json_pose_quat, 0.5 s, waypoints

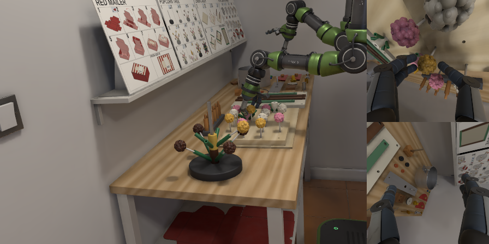R 458 -507 308, 68 -52 -52, 41 -31 86, 126, tips 0 -75 146, 12 74 147, -12 74 147. L 497 57 95, 16 -51 -85, 50 78 -38, 42, tips 0 29 145, 12 -30 146, -12 -29 146. Base. Camera 191 1496 507, 38 -88 -29, -92 -36 -12
{"right": {"position": [0.458, -0.507, 0.308], "rotation": [0.441, 0.781, 0.385, 0.219], "gripper": 0.126, "thumb": [0.000, -0.075, 0.146], "index": [0.012, 0.074, 0.147], "middle": [-0.012, 0.074, 0.147]}, "left": {"position": [0.497, 0.057, 0.095], "rotation": [0.144, 0.230, 0.933, -0.237], "gripper": 0.042, "thumb": [0.000, 0.029, 0.145], "index": [0.012, -0.030, 0.146], "middle": [-0.012, -0.029, 0.146]}, "base": [0.000, 0.000, 0.000]}

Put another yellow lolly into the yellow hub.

{"right": {"rotation": [0.441, 0.780, 0.386, 0.218]}, "left": {"gripper": 0.019, "thumb": [0.000, 0.021, 0.143], "index": [0.012, -0.022, 0.145], "middle": [-0.012, -0.020, 0.145]}}
